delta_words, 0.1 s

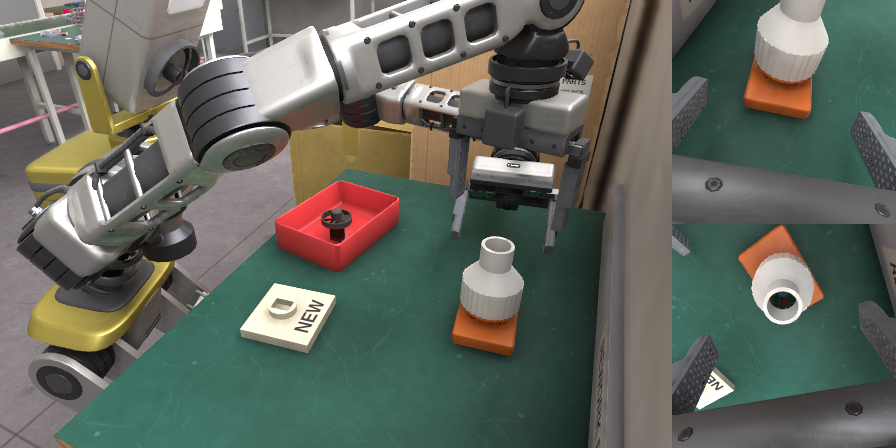R 176 264 477, 0 100 0, 75 0 -66, 108. L 212 370 572, -33 42 -84, -93 0 36, 110. Base. Camera 1296, -2 51 86, 100 4 0

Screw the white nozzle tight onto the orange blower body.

done
